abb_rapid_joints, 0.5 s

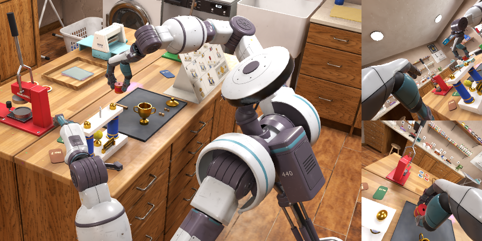R joints 152 34 -94 108 78 -83 74, 745 -15 203, 0 0 -100, 100 1 0, 28, tips 22 33 152, 34 80 155, 9 83 154. L joints 39 46 47 134 85 -67 -5, 565 430 222, 69 -31 -66, -60 28 -75, 119, tips 21 14 152, 30 -130 154, 6 -130 154. Torso joints 279. Base. Camera -404 1302 1081, 47 -73 -51, -81 -58 8
T_ROB_R: MoveAbsJ [151.6,34.2,-93.6,108.1,77.6,-83.2,74.5], vmax, fine, tool0;
T_ROB_R: g_MoveTo 27.9;
T_ROB_R: Set_thumb [21.6,33.1,152.5];
T_ROB_R: Set_index [33.8,80.2,154.6];
T_ROB_R: Set_middle [9.1,82.6,153.8];
T_ROB_L: MoveAbsJ [39.1,46.0,47.5,133.6,85.2,-66.9,-4.7], vmax, fine, tool0;
T_ROB_L: g_MoveTo 119.0;
T_ROB_L: Set_thumb [21.3,13.5,151.9];
T_ROB_L: Set_index [29.9,-129.6,153.6];
T_ROB_L: Set_middle [5.8,-130.1,154.5];
Set_torso [279.0];
Set_base [0.0,0.0,0.0];

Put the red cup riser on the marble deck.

T_ROB_R: MoveAbsJ [152.2,23.5,-88.4,105.0,80.0,-86.7,76.6], vmax, fine, tool0;
T_ROB_R: g_MoveTo 13.0;
T_ROB_R: Set_thumb [22.4,45.1,149.5];
T_ROB_R: Set_index [32.8,74.5,152.8];
T_ROB_R: Set_middle [8.9,76.8,151.8];
T_ROB_L: MoveAbsJ [39.1,46.0,47.5,133.6,85.3,-66.9,-4.7], vmax, fine, tool0;
